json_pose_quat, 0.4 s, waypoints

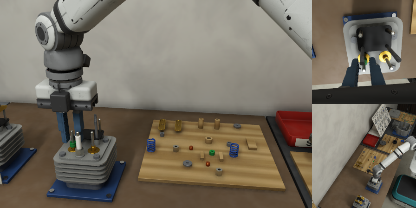R 419 535 121, 0 0 -100, 0 -100 0, 19. Base. Camera -137 285 450, 91 12 -40, 13 -99 0
{"arm": {"position": [0.419, 0.535, 0.121], "rotation": [0.001, 1.000, 0.002, 0.001], "gripper": 0.019}, "base": [0.000, 0.000, 0.000]}

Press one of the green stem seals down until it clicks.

{"arm": {"position": [0.419, 0.535, 0.124], "gripper": 0.009}}
